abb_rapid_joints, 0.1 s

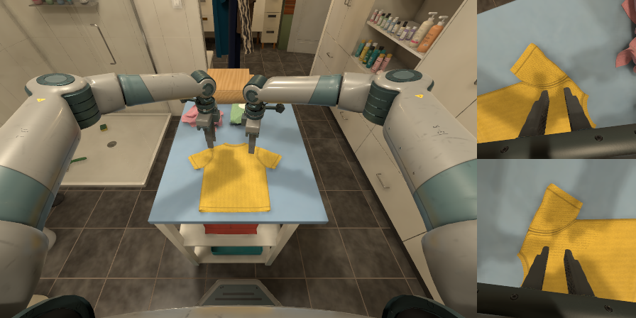R joints 89 18 -102 83 90 -77 -15, 662 -57 78, 1 0 -100, -99 16 -1, 30. L joints 88 22 -101 79 91 -78 -42, 693 115 78, 0 0 -100, 99 -15 0, 30. Torso joints 764. Base. Head 0 50. Camera 135 0 635, 64 0 -77, 0 -100 0
T_ROB_R: MoveAbsJ [88.9,17.9,-102.4,83.1,89.9,-77.0,-15.5], vmax, fine, tool0;
T_ROB_R: g_MoveTo 30.0;
T_ROB_L: MoveAbsJ [88.2,22.3,-101.3,78.7,90.6,-77.6,-42.3], vmax, fine, tool0;
T_ROB_L: g_MoveTo 30.1;
Set_torso [764.1];
Set_base [0.0,0.0,0.0];
Set_head [0.0,49.9];

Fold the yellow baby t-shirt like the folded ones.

T_ROB_R: MoveAbsJ [88.7,18.6,-102.6,91.6,88.1,-77.0,3.0], vmax, fine, tool0;
T_ROB_L: MoveAbsJ [88.1,24.2,-101.5,80.3,90.3,-77.3,-53.1], vmax, fine, tool0;
Set_torso [766.6];
Set_head [-0.1,49.9];
